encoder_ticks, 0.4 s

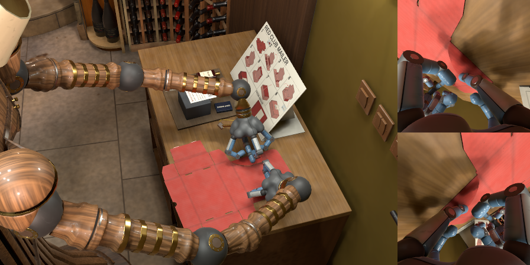R joints 26 61 -85 49 101 -62 -78, 833 -75 821, 2 60 -80, 2 80 60, 13, tips 0 2 177, 34 0 132, 0 35 132, -34 0 132. L joints 21 57 -71 47 87 -70 -77, 835 60 824, -2 -55 -83, 2 83 -55, 10, tips 0 -4 176, 34 0 132, 0 -34 132, -34 0 132. Torso joints 411. Base. Camera 224 -901 2329, 24 59 -77, 93 -38 0
2348,2740,1083,2610,3202,1345,1165,13,0,2,177,34,0,132,0,35,132,-34,0,132,2290,2700,1237,2580,3040,1256,1168,10,0,-4,176,34,0,132,0,-34,132,-34,0,132,411,0,0,2048

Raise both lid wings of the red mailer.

2344,2740,1080,2603,3199,1345,1165,32,0,-17,186,34,0,132,0,35,132,-34,0,132,2281,2690,1253,2555,3056,1264,1136,13,0,-1,178,34,0,132,0,-34,132,-34,0,132,410,0,0,2048
